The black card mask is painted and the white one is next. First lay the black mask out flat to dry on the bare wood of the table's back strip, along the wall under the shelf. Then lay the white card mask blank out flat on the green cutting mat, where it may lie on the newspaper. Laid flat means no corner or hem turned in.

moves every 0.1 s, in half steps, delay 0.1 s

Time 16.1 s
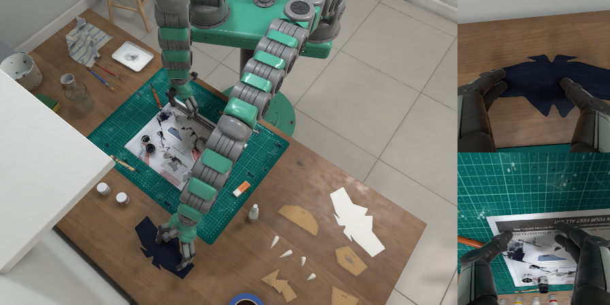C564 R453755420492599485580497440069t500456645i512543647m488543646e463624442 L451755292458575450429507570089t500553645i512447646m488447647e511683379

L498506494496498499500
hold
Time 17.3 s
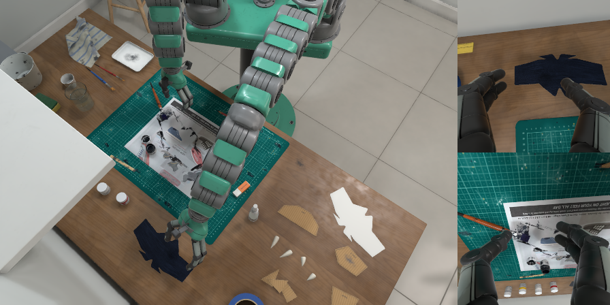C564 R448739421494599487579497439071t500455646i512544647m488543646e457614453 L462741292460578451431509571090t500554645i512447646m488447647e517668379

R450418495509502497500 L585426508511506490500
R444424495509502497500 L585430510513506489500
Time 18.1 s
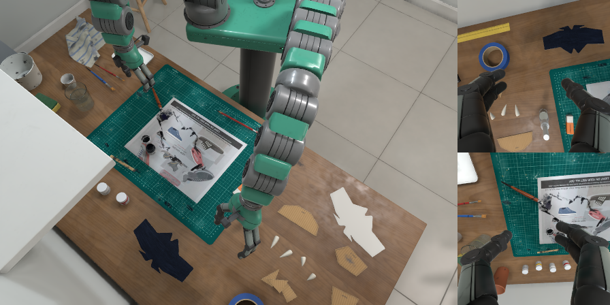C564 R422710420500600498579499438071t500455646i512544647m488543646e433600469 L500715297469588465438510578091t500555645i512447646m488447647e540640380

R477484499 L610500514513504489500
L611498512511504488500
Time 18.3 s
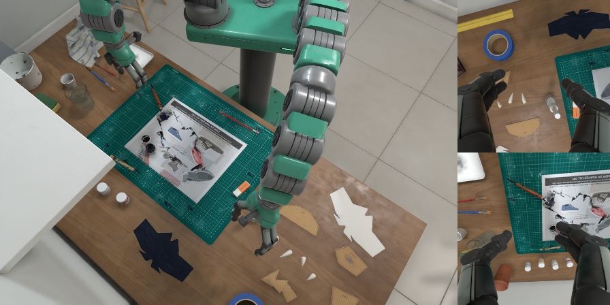C564 R418707420500600499579499438071t500455646i512544647m488543646e430599470 L511715299471591469440508579091t500555645i512447646m488447647e546638380

R497498499 L610498514511506488500
L609498512511506488500
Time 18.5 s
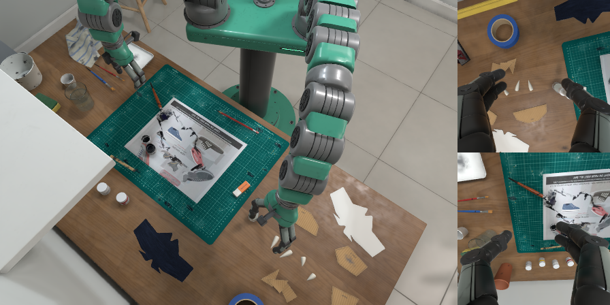C564 R418707420500600500579500438071t500455646i512544647m488543646e430599470 L523716300475593472441508581091t500555645i512447646m488447647e553636379

L609498512511506488500
L612500514511506490500
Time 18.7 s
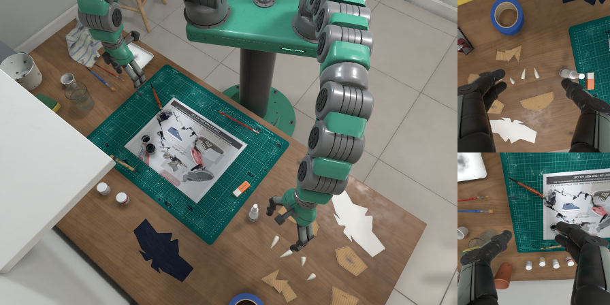C564 R418706420500600500579500438071t500455646i512544647m488543646e430599469 L534715301478595476444508582091t500555645i512447646m488447647e559634379

L609508512511504490500
L603520512511504488500
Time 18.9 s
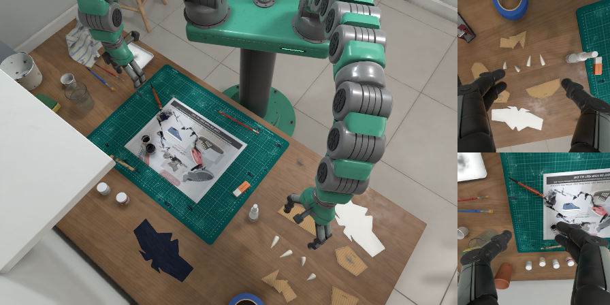C564 R418706420500600500579500438071t500455646i512544647m488543646e430599469 L546715303481596480445507584091t500555645i512447646m488447647e565634378

L597536512511506488500
L592550512509506489500
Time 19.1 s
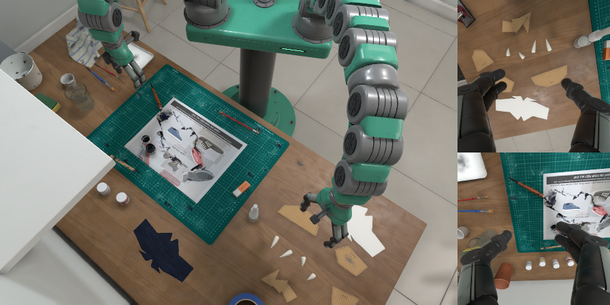C564 R418706420500600500579500438071t500455646i512544647m488543646e430599469 L557718304485597484447506585091t500555645i512447646m488447647e570634377

L590560512509504489500
L587562513510504491500
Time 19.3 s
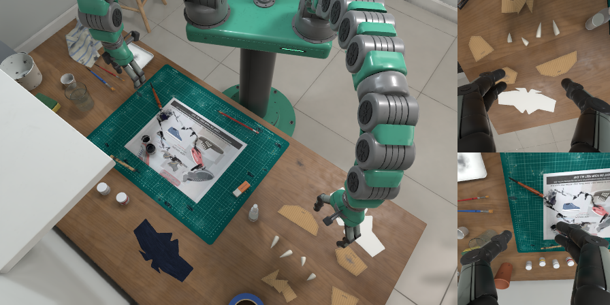C564 R418706420500600500579500438071t500455646i512544647m488543646e430599469 L567724305488598487449505586091t500555645i512447646m488447647e575637376

L588564511510506491500
L586566512509506489500
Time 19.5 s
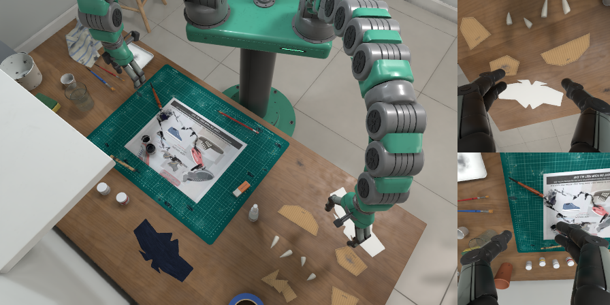C564 R418706420500600500579500438071t500455646i512544647m488543646e430599469 L576731307491599491451504587091t500555645i512447646m488447647e580641374

L584564512509504489500
L582558511509504489500
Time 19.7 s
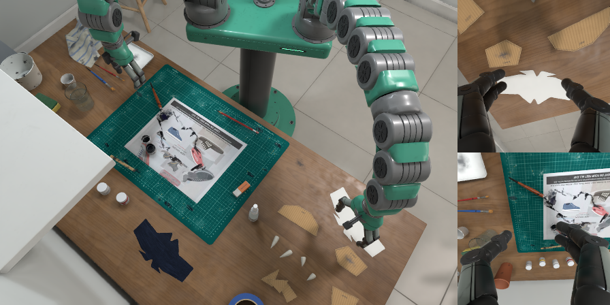C564 R418706420500600500579500438071t500455646i512544647m488543646e430599469 L586738308495600494453503588091t500555645i512447646m488447647e584646372

L568548509508504491500
L547534508504504494500
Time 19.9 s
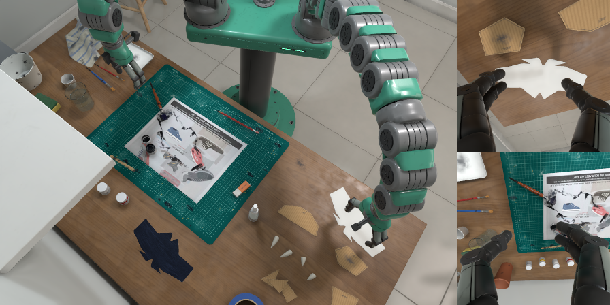C564 R418706420500600500579500438071t500455646i512544647m488543646e430599469 L594744309498600498454501589091t500555645i512447646m488447647e587651370

L525518504
L511506501499500498500
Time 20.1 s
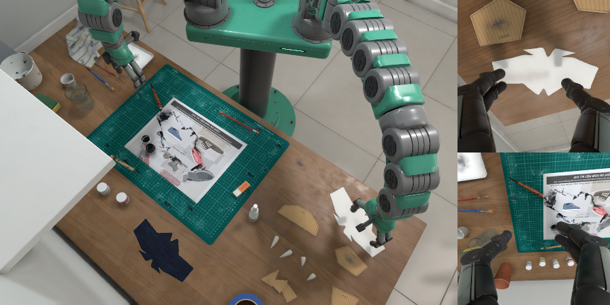C564 R418706420500600500579500438071t500455646i512544647m488543646e430599469 L598747310500600499456501590091t500555645i512447646m488447647e590654369

hold
hold
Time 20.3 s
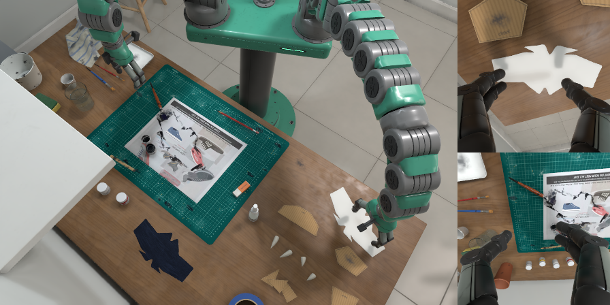C564 R418706420500600500579500438071t500455646i512544647m488543646e430599469 L599748310500600499455501589091t500555645i512447646m488447647e590654369

hold
L499512498
L499528496
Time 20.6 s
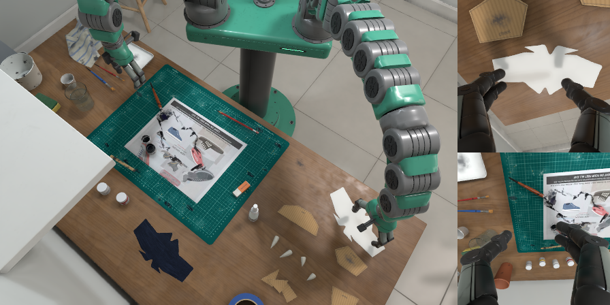C564 R418706420500600500579500438071t500455646i512544647m488543646e430599469 L599747309500600499455501589091t500555645i512447646m488447647e590654369

L499538496
L499538496500500500500
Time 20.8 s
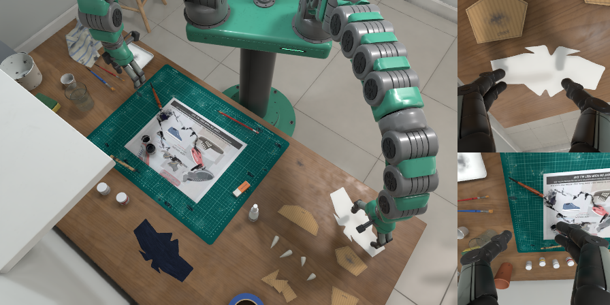C564 R418706420500600500579500438071t500455646i512544647m488543646e430599469 L599750309500600499455501589091t500555645i512447646m488447647e590657368

L500530500500502500500
L500518506500506500500
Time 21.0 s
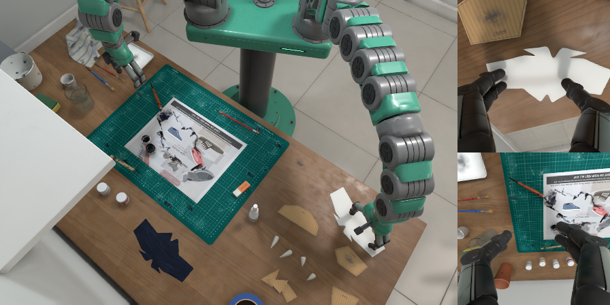C564 R418706420500600500579500438071t500455646i512544647m488543646e430599469 L599754309500600499455501589091t500555645i512447646m488447647e590660367

L501508523500516500500
L502506539500526500500
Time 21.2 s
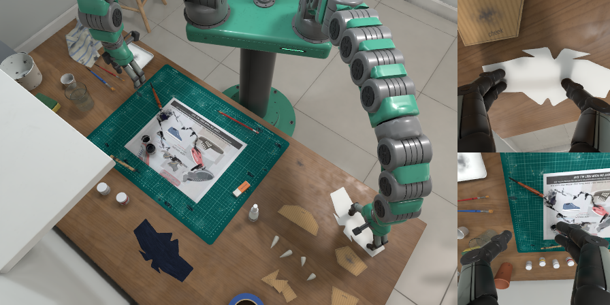C564 R418706420500600500579500438071t500455646i512544647m488543646e430599469 L599756309500600499457501590090t500554645i512447646m488447647e590660367

L503506554500532500500m500501500
L502506558500536500500t500501501
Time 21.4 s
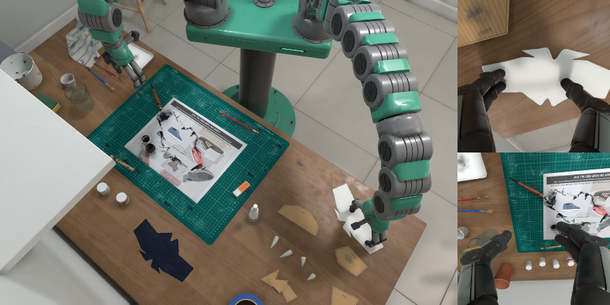C564 R418706420500600500579500438071t500455646i512544647m488543646e430599469 L599756313500600499465501594090t500553645i512447646m488445646e591657369

L502506563500538500500
L501506559500538500500t500502501
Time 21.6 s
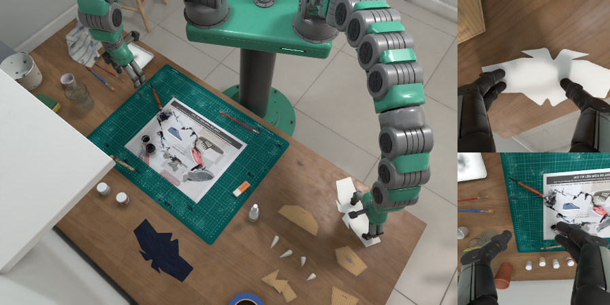C564 R418706420500600500579500438071t500455646i512544647m488543646e430599469 L599756319500600499478501597089t500553645i512447646m488446646e593652372

L501508554500532500500
L504504543500526500500t500504500
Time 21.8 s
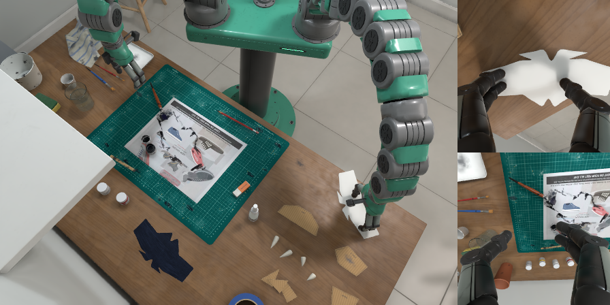C564 R418706420500600500579500438071t500455646i512544647m488543646e430599469 L599756325500600499491501600088t500551646i512447646m488447646e594648376

L501496529500516500500t500505500
L500484513500508500500
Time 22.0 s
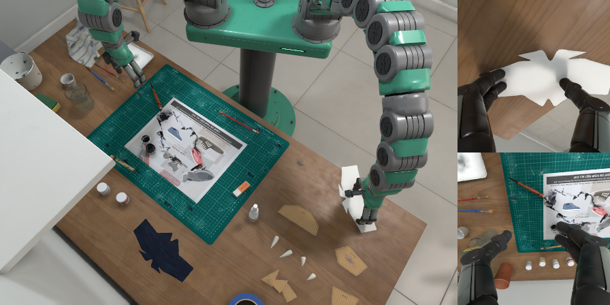C564 R418706420500600500579500438071t500455646i512544647m488543646e430599469 L600756329500600499501501600088t500552646i512447646m488447646e595646379

L499474503t500502500
L500472500t500499500
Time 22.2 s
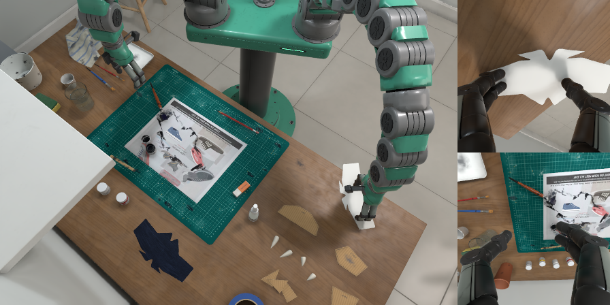C564 R418706420500600500579500438071t500455646i512544647m488543646e430599469 L600754331500600499504501600092t500555646i512447646m488447646e596644380

L500482500
L500492500
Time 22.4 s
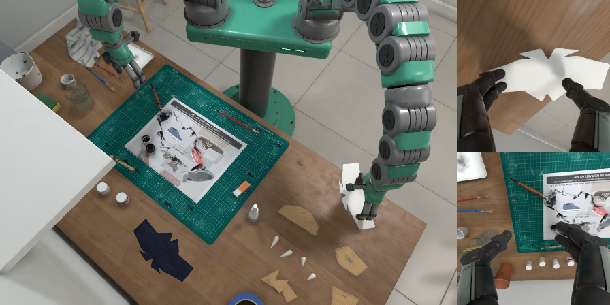C564 R418706420500600500579500438071t500455646i512544647m488543646e430599469 L600752331500600499504501600092t500556646i512447646m488447646e596642381

Lt500499500
hold
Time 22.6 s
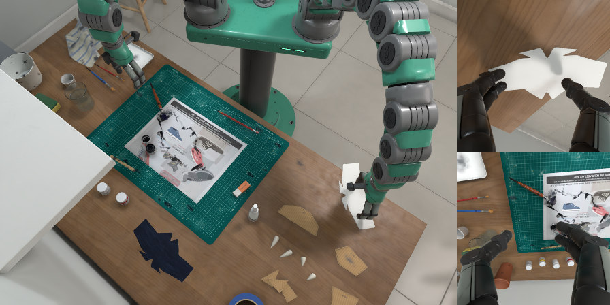C564 R418706420500600500579500438071t500455646i512544647m488543646e430599469 L600751331500600499504501600091t500555646i512447646m488447646e596641381

L501498502500498500500t500497500i500504500m500503500
L504494505504494505500t500492500i500510500m500509500
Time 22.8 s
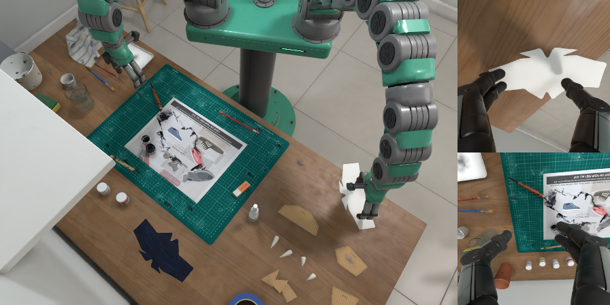C564 R418706420500600500579500438071t500455646i512544647m488543646e430599469 L600751331500600499504501600091t500554646i512447646m488447646e596641381

L510488511508488510500t500489500i500513500m500513500
L517478520515476518500t500490500i500513500m500512500
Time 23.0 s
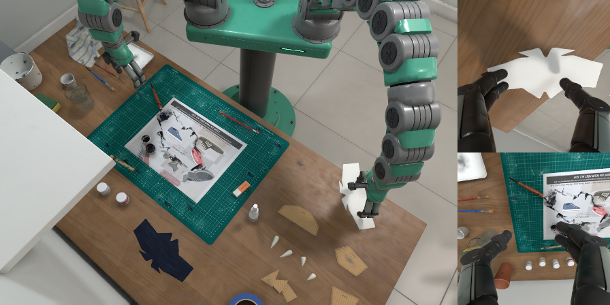C564 R418706420500600500579500438071t500455646i512544647m488543646e430599469 L601750332498600501501499600081t500550646i512453646m488452646e596641381

L525470530523466524500i500513500m500512500
L529468537527462529500t500496500i500512500m500512500
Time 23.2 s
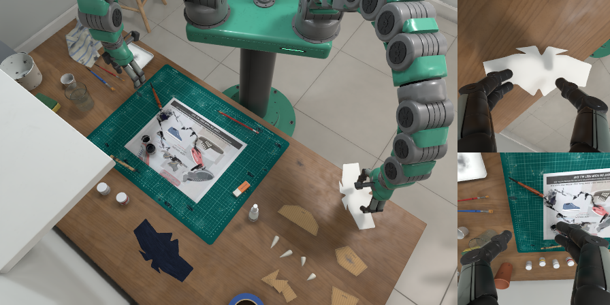C564 R418706420500600500579500438071t500455646i512544647m488543646e430599469 L602747334490599506491493599067t500544646i512460646m488459646e601641381

L532468540528458533500t500495500i500512500m500512500
L533478542530458532500t500491500i500510500m500512500
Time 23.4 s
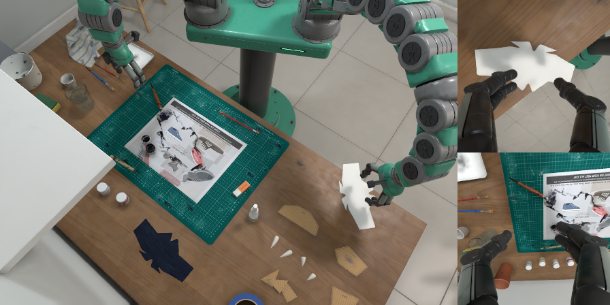C564 R418706420500600500579500438071t500455646i512544647m488543646e430599469 L605743338478597513479482596058t500542646i512467646m488466646e608642382

L533488544530458532500t500488500i500504500m500505500e570550506
L534504546530458532500t500488500i500504500m500505500e573560512
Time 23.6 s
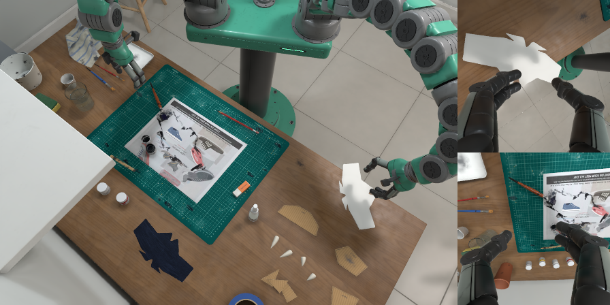C564 R418706420500600500579500438071t500455646i512544647m488543646e430599469 L609741343465592519467469589046t500536646i512473646m488473646e616644383

L537514547530458532500t500497499e589556515
L538524551530458532500t500491497i500510498m500510498e603552519
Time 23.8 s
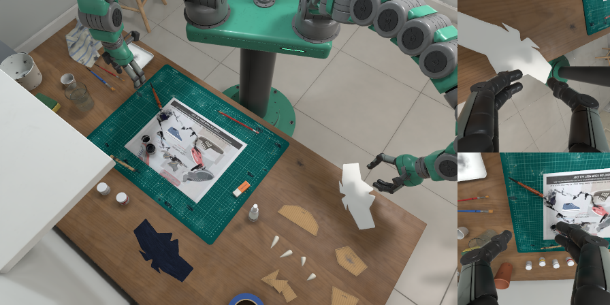C564 R418706420500600500579500438071t500455646i512544647m488543646e430599469 L612741348451585521458456579037t500529646i512475646m488475646e624650384

L536524551528458535500t500496500i500501500m500501500e608550527
R500500500 L535524548528458535500t500492499i500503499m500504499e606552534
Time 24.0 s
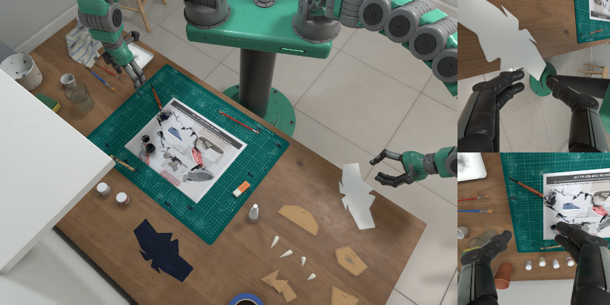C564 R418706420500600500579500438071t500455646i512544647m488543646e430599469 L615743353438576521453443567030t500526644i512479646m488479646e634655386

L532526544528458533500t500501501i500496501m500496501e599556539
L520532535528458533500t500501501e586564537
